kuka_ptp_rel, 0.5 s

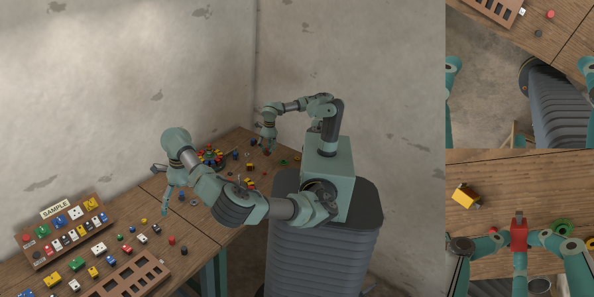R joints 86 99 -91 124 -125 103 -32, 278 -498 121, 0 -1 -100, -91 -41 0, 18, tips 0 -20 146, 15 9 146, -12 8 145. L joints 127 42 -105 88 -107 126 -58, 490 261 380, 0 0 -100, 50 -86 0, 142, tips 0 82 147, 71 -41 147, -71 -41 147. Torso joints 377. Base. Camera 144 1078 1159, 20 -81 -55, -97 -23 -2

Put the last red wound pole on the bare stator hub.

R: PTP_REL {A1 3.28, A2 -21.84, A3 1.07, A4 9.80, A5 0.37, A6 4.80, A7 27.13}
R: GRIP(3.5)
L: PTP_REL {A1 0.02, A2 0.03, A3 0.15, A4 0.08, A5 -0.11, A6 0.18, A7 0.00}
